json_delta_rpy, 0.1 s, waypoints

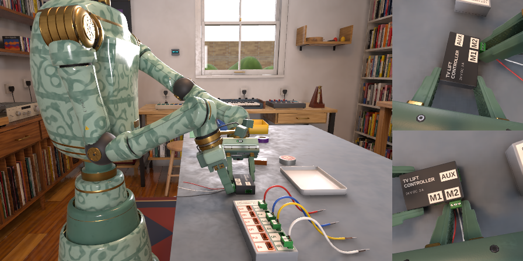R 462 -266 17, 37 0 -93, 1 -100 0, 15. L 503 -202 16, 1 -71 -70, -100 -1 0, 50. Camera 412 -907 308, -5 98 -21, 100 5 -1

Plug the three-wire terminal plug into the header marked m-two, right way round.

{"right": {"position": {"x": -0.2, "y": 0.2, "z": -0.1}, "rotation": {"roll": 0.2, "pitch": 0.3, "yaw": -0.2}, "grip": 0.29}, "left": {"position": {"x": 0.5, "y": -0.3, "z": -0.9}, "rotation": {"roll": 0.1, "pitch": 0.0, "yaw": 0.2}, "grip": 0.65}}
